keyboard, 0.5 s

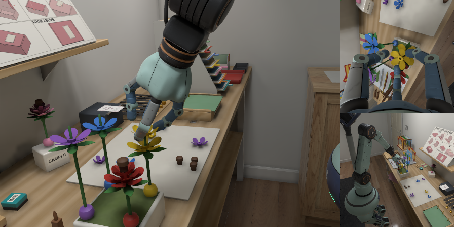R -66 219 527, -44 85 28, 68 52 -52, 42, tips 0 -29 146, 26 14 146, -25 14 147. Base. Camera 1236, -3 36 93, 100 7 0

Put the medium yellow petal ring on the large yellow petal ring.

> f14 x1
